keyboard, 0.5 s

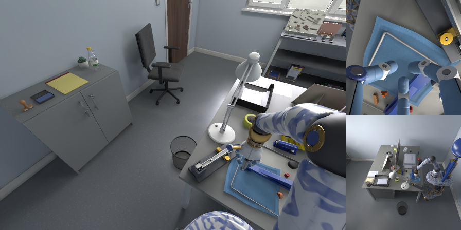R 322 643 305, 0 99 -14, 55 12 83, 20, tips 0 -19 145, 14 8 144, -15 9 144. Base. Head 31 46. Camera 764, 0 72 70, 100 0 0

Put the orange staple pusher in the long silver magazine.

> d61 r1 s38 i8 e36 l2 z12 thumb 0 -9 3 index 11 7 4 middle -9 6 4
